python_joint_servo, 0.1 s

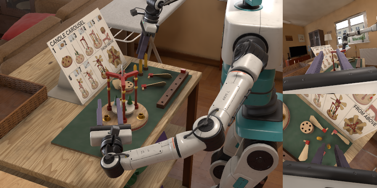R joints 91 54 -95 105 -99 72 -147, 514 -235 120, 24 9 -97, 34 -94 0, 36. L joints 35 63 -46 56 -1 90 -108, 496 354 233, 29 -93 22, -96 -30 0, 50. Torso joints 370. Base. Camera 119 1633 1109, 17 -83 -53, -98 -20 0
right.servo_j([1.583, 0.940, -1.665, 1.835, -1.724, 1.265, -2.564])
right.gripper.move(0.036)
left.servo_j([0.615, 1.095, -0.809, 0.979, -0.024, 1.578, -1.892])
left.gripper.move(0.050)
torso.move(0.370)
base.move(0.000, 0.000, 0.000)

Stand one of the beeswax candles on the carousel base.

right.servo_j([1.580, 0.940, -1.666, 1.837, -1.728, 1.261, -2.561])
